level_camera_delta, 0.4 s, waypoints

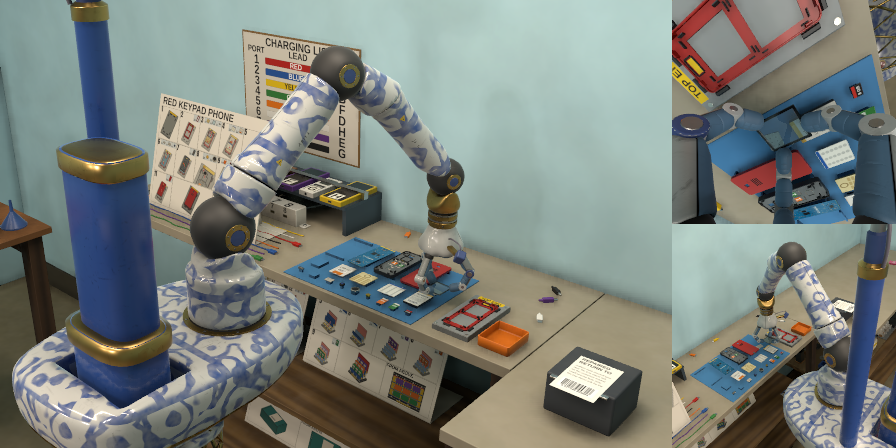R 213 808 1540, -2 100 0, -98 -2 21, 42, tips 0 -31 133, 24 13 132, -25 14 132. Base. Camera 838, 0 39 92, 100 0 0

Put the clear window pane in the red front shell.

R570505449500499499497t500500500i498499499m501500500 B500500500
